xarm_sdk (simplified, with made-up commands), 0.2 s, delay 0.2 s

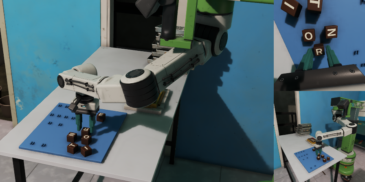R 743 126 44, 0 1 -100, 100 5 0, 40. Base. Camera 289 1256 811, 20 -87 -45, -97 -24 4
arm.set_servo_cartesian([742.9, 126.2, 44.4, 179.8, -0.4, 92.7])
arm.set_gripper_position(364)
base.move(0.0, 0.0, 0.0)

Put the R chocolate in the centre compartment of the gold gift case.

arm.set_servo_cartesian([742.6, 126.7, 40.2, 179.8, -0.4, 92.6])
arm.set_gripper_position(246)
